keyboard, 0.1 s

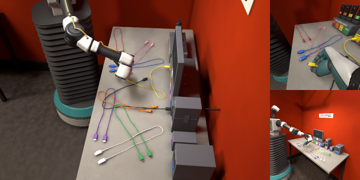R -103 1048 1109, -50 81 31, 59 6 80, 3, tips 15 32 124, 16 58 125, 7 44 72, -10 40 63, -21 39 57. Base. Camera 1089, 0 73 68, 100 0 0

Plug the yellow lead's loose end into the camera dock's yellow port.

> d14 r11 w9 k2 e1 j3 x3 middle 0 0 -1 ring 0 0 -1
